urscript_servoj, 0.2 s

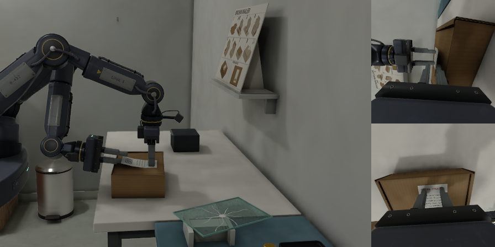R joints -32 60 -39 62 14 68 7, 601 -99 88, 0 0 -100, -7 -100 0, 33. L joints -36 67 9 112 38 -85 -117, 511 -89 96, 99 -9 -14, -14 1 -99, 15. Torso joints 470. Base. Camera 516 -1346 496, 15 96 -22, 99 -15 3
servoj([-0.5505, 1.0537, -0.6759, 1.0902, 0.2501, 1.1805, 0.1201]) # right
rq_move(177) # right
servoj([-0.6320, 1.1778, 0.1518, 1.9468, 0.6672, -1.4765, -2.0445]) # left
rq_move(220) # left
set_torso([0.470])
set_base([0.000, 0.000, 0.0000])

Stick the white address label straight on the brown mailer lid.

servoj([-0.5592, 1.0345, -0.6784, 1.0967, 0.2446, 1.1953, 0.1215]) # right
servoj([-0.6532, 1.1649, 0.1719, 1.9992, 0.6959, -1.5234, -2.0346]) # left
set_base([0.000, 0.000, 0.0001])
